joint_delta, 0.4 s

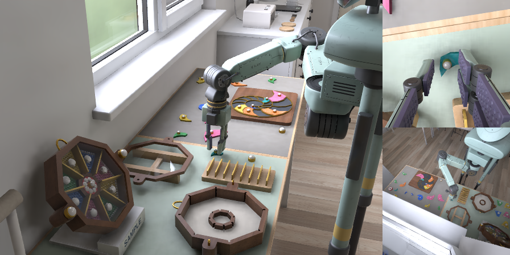R joints 69 108 -89 132 -76 79 146, 578 -6 34, 0 0 -100, -99 -11 0, 30. Torso joints 571. Base. Camera -42 1127 756, 48 -75 -45, -84 -54 0

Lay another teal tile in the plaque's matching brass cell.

R498495488501488494502500 B500500500
